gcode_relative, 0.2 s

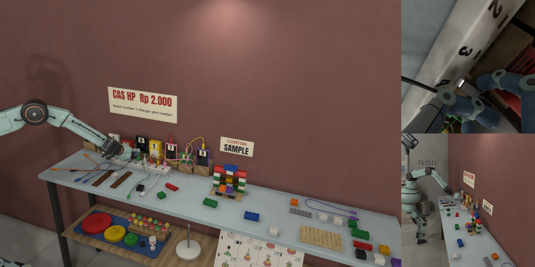R 519 -576 44, 76 -15 -63, 64 -4 77, 31, tips 0 28 102, 18 11 133, -18 10 132. Base. Camera -866 -1158 829, 91 13 -39, 15 -99 4

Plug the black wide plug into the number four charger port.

G91 G1 X0.3 Y-0.2 Z-0.5 A0.2 B-0.2 C0.3 S31.9
